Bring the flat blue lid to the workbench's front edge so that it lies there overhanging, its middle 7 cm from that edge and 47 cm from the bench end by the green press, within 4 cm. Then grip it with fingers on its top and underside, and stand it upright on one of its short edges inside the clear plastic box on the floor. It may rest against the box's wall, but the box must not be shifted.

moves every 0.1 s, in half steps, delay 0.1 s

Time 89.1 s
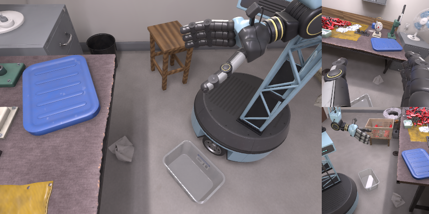C553 R529578353408538486480488597152t500408676i530590678m500590678r470590678e574439377

hold
R500494500
R500480500e500480502
R500462500e500464500
R502454500e500456498
R502460500e497460496
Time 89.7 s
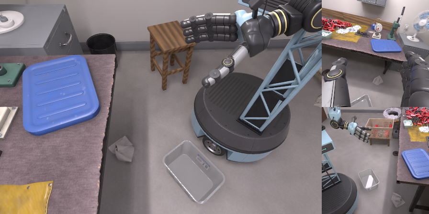C553 R529573352408538486480488597152t500408676i530590678m500590678r470590678e574435377

R500472502e497472495
Re497488496
hold
R500500500
hold
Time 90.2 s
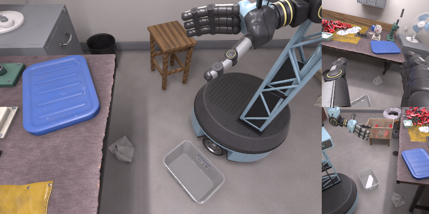C553 R529569353408538486480488597152t500408676i530590678m500590678r470590678e574429377

hold
R491502504498502498500t500502500i500498500m500498500r500498500
R481504508495506495500t500506500i500494500m500494500r500494500
R466506515492512489500t500509500i500491500m500491500r500491500
R455508519489514486500t500510500i500490500m500490500r500490500
R447512523487516484500t500510499i500490499m500490499r500490499
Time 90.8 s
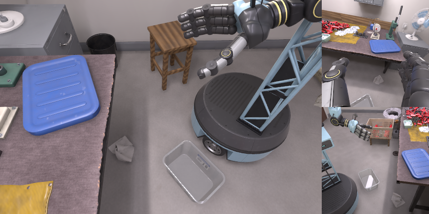C553 R525569354409540489484492598147t500414677i530584679m500584679r470584679e572428380

R444512524485516485500t500508499i500490499m500490499r500490499
R444512524484518483500t500507500i500490500m500490500r500490500
R442512526484518483500t500506500i500490500m500490500r500490500
R442512526484518483500t500507500i500489500m500489500r500489500
R444512526486516482500t500508500i500489500m500489500r500489500e484488544
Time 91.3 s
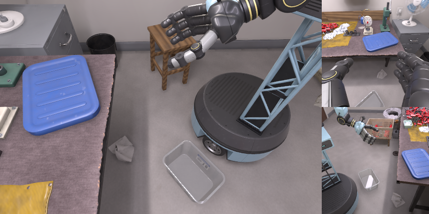C553 R510574361415553497502508600115t500427676i530565678m500565678r470565678e563425394

R444512524486516482500t500508499i500489500m500489500r500489500
R444510524484516483500t500509499i500489500m500489500r500489500
R440512526484518483500t500509500i500489500m500489500r500489500
R442510528484518483500t500510500i500489500m500489500r500489500
R444512526487518484500t500510500i500488500m500488500r500488500
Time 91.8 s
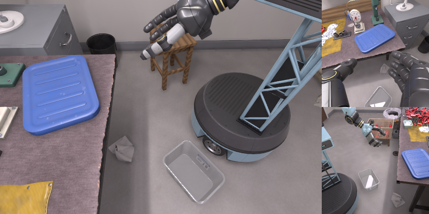C553 R495577368424565502520520596087t500439676i530549678m500549678r470549678e558423405

R442512526487516484500t500510500i500488500m500488500r500488500
R440512526484516483500t500510500i500488500m500488500r500488500
R440512528484518483500t500511500i500489500m500489500r500489500
R442512526484518483500t500511500i500490500m500490500r500490500
R444512524484516483500t500512500i500495500m500495500r500495500
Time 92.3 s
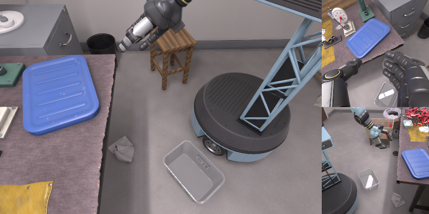C553 R481581374433574504536528589058t500452676i530533678m500533678r470533678e554424412

R442512526484516483500t500512500i500496500m500496500r500496500e484508522
R442512528485518485500t500512500
R442512524485518485500t500502500
R442514526484518483500t500510497i500493498m500493498r500493498
R440514528484516483500t500503500i500499500m500499500r500499500
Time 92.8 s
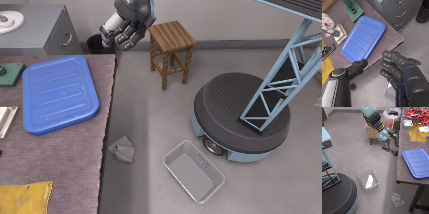C553 R467585380445584503554533577036t500467676i530526678m500526678r470526678e549427418

R442516526485516485500t500504500i500501500m500501500r500501500
R439522531485518485500t500504499i500499500m500499500r500499500
R437528529485518485500t500513496i500494498m500494498r500494498
R437538531485516485500t500501501i500501501m500501501r500501501
R438544529485516485500
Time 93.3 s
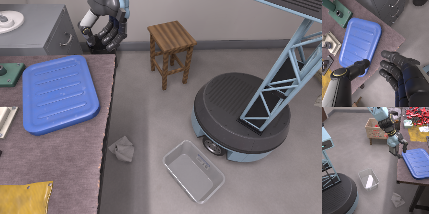C553 R451590388458591499571533562024t500475674i530522677m500522677r470522677e537435429

R440550528487516486500
R444554528487514488500i500502500m500502500r500502500
R448560525488510490500
R450562524490510490500t500499500
R454560524490510492500
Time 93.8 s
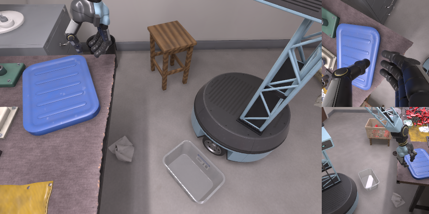C553 R437604394469595493582530549029t500473676i530525678m500525678r470525678e521455449

R459554520493510493500
R468542515493508495500
R478530511495504497500
R489514504
hold
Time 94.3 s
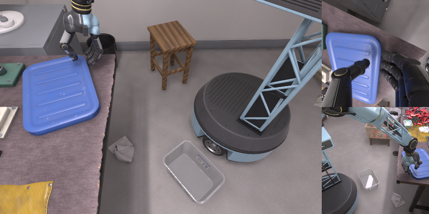C553 R427617399475596488587527541030t500472676i530525678m500525678r470525678e513473459

hold
R500500502
hold
hold
R502500500
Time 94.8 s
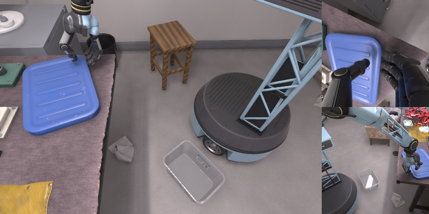C553 R427617399475596488587528541030t500472676i530525678m500525678r470525678e513473459

R504502499500502500500
R504504499
R506508499
R508510498
R508510498500502500500
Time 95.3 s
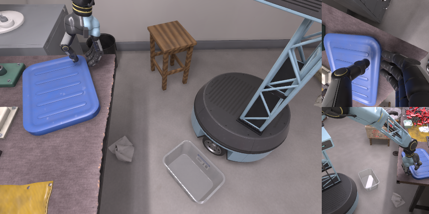C553 R428619399475596489587528540030t500472676i530525678m500525678r470525678e513473458

R506508499
R504508499e500498490
R504510499
R504510497
R502512500
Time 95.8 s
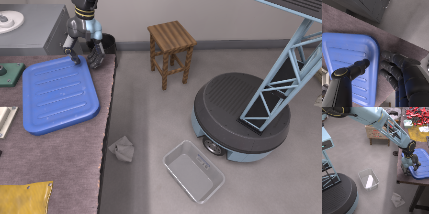C553 R429621398475596489588528539030t500472676i530525678m500525678r470525678e513473456

R500512502
R500510502
R500510500
R500500500
hold
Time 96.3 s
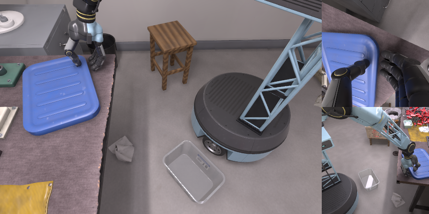C553 R429623398474596489588528539030t500472676i530525678m500525678r470525678e512474455

hold
hold
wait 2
R502498500497500505500t500501500i500499500m500499500r500499500
R502498500495500507500t500505500i500495500m500495500r500495500
R502498502496500509500
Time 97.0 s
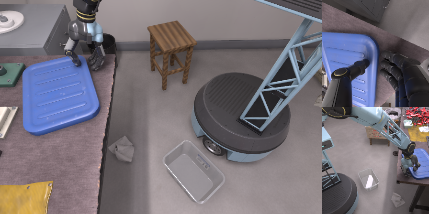C553 R429623398473595488587530539029t500473676i530525678m500525678r470525678e513473455

R502498500495500507500t500505500i500495500m500495500r500495500
Rt500505500i500496500m500496500r500496500
Rt500503499i500499500m500499500r500499500
Rt500504498i500500499m500500499r500500499
Rt500506498i500497499m500498499r500498499
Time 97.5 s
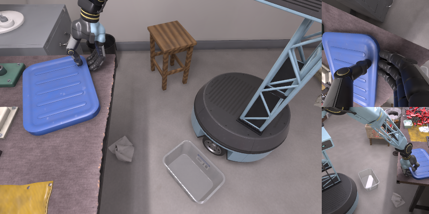C553 R429623398469594485586534538017t500479675i530519677m500519677r470519677e513471454

hold
Rt500504501i500496501m500496501r500496501
Rt500513495
Ri500496501m500497501r500497501
Ri500495500m500495500r500495500
Ri500495499m500494499r500494499
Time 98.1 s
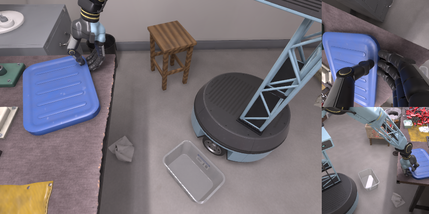C553 R429623398469594485586534538006t500487673i530516679m500516679r470516679e513471454

Ri500494498m500493498r500493498
R498502500i500494497m500493497r500493497
Ri500496498m500495498r500495498
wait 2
R509502496500504500500
R523502493500508500500
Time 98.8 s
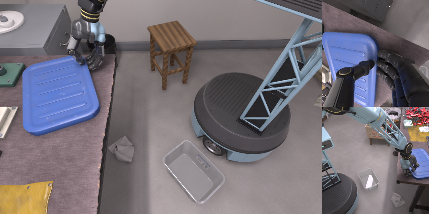C553 R430623398469594486586534537005t500486673i530514678m500514678r470514678e514471453

R540502486500512500500i500501500m500501500r500501500
R551502481500514500500i500502500m500502499r500501499
R563502471502518500500i500502500r500502499e524456407
R571502465502520498500i500501500e529458400
R573502457500520498500m500499499r500499499e532464398
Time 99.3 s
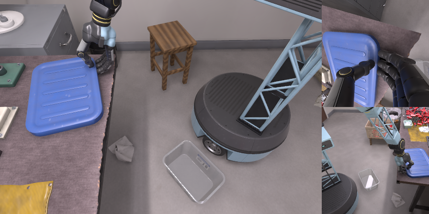C553 R441623394467594490590535527006t500487673i530516678m500516678r470516678e517462438

R570502453500520498500i500497499m500497499r500497499e533472403
R567502448502522498500e532478414
R564502444502522498500e532484418
R561502441502520500500e532488418
R559502439500520500500i500497500m500498501r500498501e535492420
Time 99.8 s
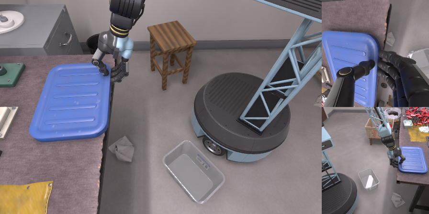C553 R459622380466594497594534508006t500487673i530517678m500516678r470516677e528454409

R554504434500520500500i500495499m500496500r500496500e538496415
R550506433500518502500i500494499m500496500r500496500e543500412
R549508429499518506500i500493499m500495500r500495500e550506404
R547510429499518506500e549510408
R541508429499518504500i500494498r500496499e534512434
